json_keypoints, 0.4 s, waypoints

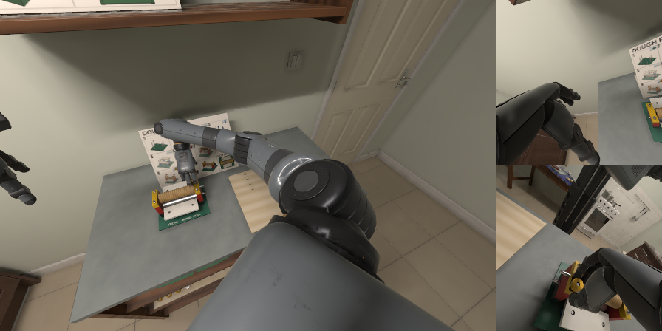R 574 -286 131, 1 0 -100, -76 65 -1, 29, tips 16 24 123, 26 70 124, 6 69 124, -13 41 67. L 605 59 430, 0 0 -100, -100 0 0, 96, tips 17 13 122, 29 -106 123, 6 -107 125, -18 -107 121. Base. Head -53 47. Camera 100 -62 711, 41 -54 -73, -80 -61 0
{"right": {"points": [573.2, -286.6, 250.8, 592.7, -302.4, 130.9, 555.6, -270.5, 130.6], "thumb": [16.3, 24.1, 123.4], "index": [25.6, 69.8, 124.2], "middle": [5.6, 69.4, 124.1], "ring": [-13.1, 40.7, 66.5]}, "left": {"points": [605.4, 59.6, 549.8, 547.3, 59.5, 429.9, 663.3, 59.5, 429.8], "thumb": [16.8, 12.6, 122.0], "index": [29.1, -106.0, 123.5], "middle": [5.6, -106.9, 124.6], "ring": [-18.0, -107.0, 121.0]}, "base": [0.0, 0.0, 0.000], "head": [-0.920, 0.820]}

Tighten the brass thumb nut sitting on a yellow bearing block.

{"right": {"points": [572.5, -287.3, 251.0, 591.7, -303.4, 131.1, 554.8, -271.9, 130.8], "thumb": [16.4, 24.2, 123.5], "index": [25.5, 69.9, 124.2], "ring": [-13.2, 40.6, 66.6]}, "left": {"points": [604.3, 58.1, 550.5, 546.3, 58.2, 430.4, 662.3, 58.2, 430.5]}, "base": [0.1, 0.0, 0.000]}
